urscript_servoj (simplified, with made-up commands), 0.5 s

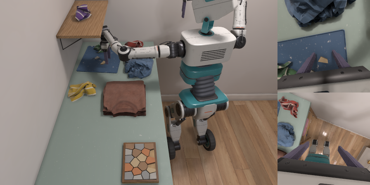R joints 153 8 -115 74 -29 100 -123, 369 -28 374, 0 0 -100, 0 -100 0, 128. L joints 61 78 -49 66 80 -99 -125, 407 633 49, -1 -1 -100, -94 35 0, 74. Torso joints 269. Base. Camera -1134 752 1060, 72 -18 -67, -24 -97 0
right: servoj([2.6645, 0.1451, -2.0037, 1.2902, -0.4987, 1.7395, -2.1524])
right: rq_move(0)
left: servoj([1.0605, 1.3561, -0.8515, 1.1481, 1.3964, -1.7356, -2.1853])
left: rq_move(108)
set_torso([0.269])
set_base([0.000, 0.000, 0.0000])

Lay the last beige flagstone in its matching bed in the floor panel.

right: servoj([2.6641, 0.1451, -2.0037, 1.2897, -0.4980, 1.7407, -2.1526])
left: servoj([1.1861, 1.2019, -0.8565, 0.8417, 1.2317, -1.7399, -2.3668])
set_base([0.000, 0.000, 0.0001])
